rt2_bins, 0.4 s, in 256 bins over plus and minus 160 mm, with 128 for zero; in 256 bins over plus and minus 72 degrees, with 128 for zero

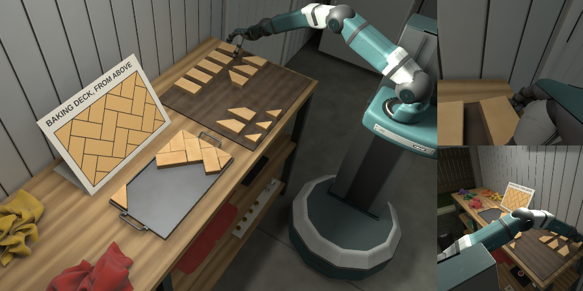R -38 -786 28, 33 -32 -89, -64 -77 4, 84, tips 16 -3 124, 21 96 125, 4 96 126. Base. Camera 1270 16 1114, -55 -36 -76, -57 82 3

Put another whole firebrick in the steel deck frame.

0 121 126 128 149 152 164 35 127 128 127 129 129 128 128 128 128 128 128 128
